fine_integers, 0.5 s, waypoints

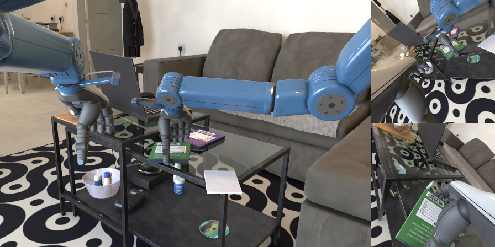R 824 -232 491, -1 -1 -100, 61 -79 0, 136, tips 23 -29 167, 30 160 171, 6 159 174, -17 159 168, -40 147 145. L 780 99 612, 0 0 -100, -61 79 -1, 136, tips 22 40 161, 30 -172 161, 6 -172 162, -18 -173 156, -40 -168 130. Camera 85 573 934, 61 -74 -30, -77 -64 2
82390,-23183,49097,29658,10157,-180,13630,2251,-2864,16708,2995,15976,17117,577,15914,17353,-1735,15879,16808,-3999,14743,14540,78005,9896,61244,-10122,29728,-80,13630,2177,3995,16129,3015,-17215,16080,586,-17212,16161,-1783,-17278,15635,-4046,-16786,12953

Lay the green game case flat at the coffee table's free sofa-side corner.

77538,-31999,51816,30749,6602,-293,13618,1802,-2263,16807,2995,14671,17569,571,15219,17450,-1741,15184,17003,-4001,14778,14525,77977,9917,61298,-10119,29716,-61,13630,2183,3995,16131,3010,-17153,16114,590,-17278,16197,-1780,-17282,15628,-4042,-16865,12897
